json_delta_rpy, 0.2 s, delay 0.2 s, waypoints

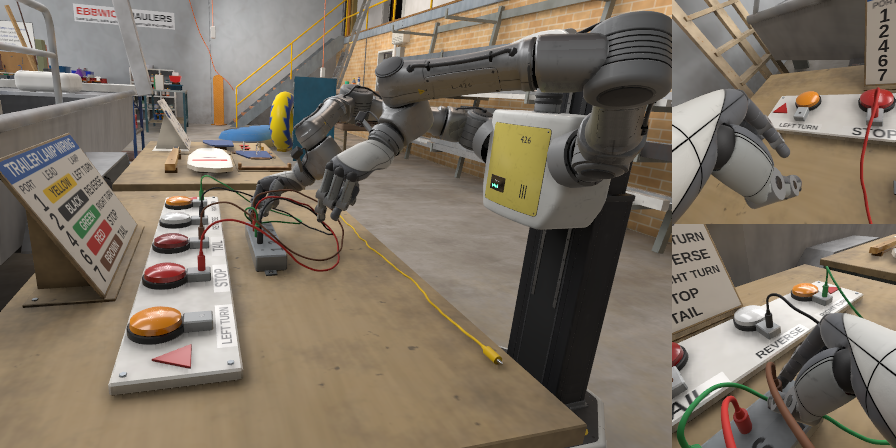R 782 -102 59, 52 28 -81, 49 -87 1, 1, tips 16 37 134, 17 60 136, 7 48 68, -11 46 60. L 694 252 162, 28 -13 -95, -76 -63 -13, 12, tips 15 -31 134, 17 -71 135, 7 -47 80, -11 -43 71. Base. Camera 909 984 370, -29 -91 -29, -96 28 5

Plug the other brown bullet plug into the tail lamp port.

{"right": {"position": {"x": 0.8, "y": 0.6, "z": -8.9}, "rotation": {"roll": -0.1, "pitch": 0.4, "yaw": 0.0}, "grip": 0.00, "thumb": {"thumb_x": 4.0, "thumb_y": 30.8, "thumb_z": -12.9}, "index": {"index_x": 5.8, "index_y": -29.8, "index_z": -14.1}, "middle": {"middle_x": 0.0, "middle_y": 0.0, "middle_z": -0.1}, "ring": {"ring_x": 0.0, "ring_y": 0.0, "ring_z": -0.1}}, "left": {"position": {"x": 1.3, "y": 0.1, "z": -1.0}, "rotation": {"roll": -0.2, "pitch": 0.1, "yaw": 0.1}, "thumb": {"thumb_x": 0.0, "thumb_y": 0.6, "thumb_z": 0.1}, "index": {"index_x": -0.4, "index_y": -0.6, "index_z": 0.0}, "middle": {"middle_x": -0.2, "middle_y": -0.2, "middle_z": -0.7}, "ring": {"ring_x": 0.0, "ring_y": 0.0, "ring_z": -0.4}}, "base": {"forward": 0.1, "left": 0.7, "turn_left": 0.1}}
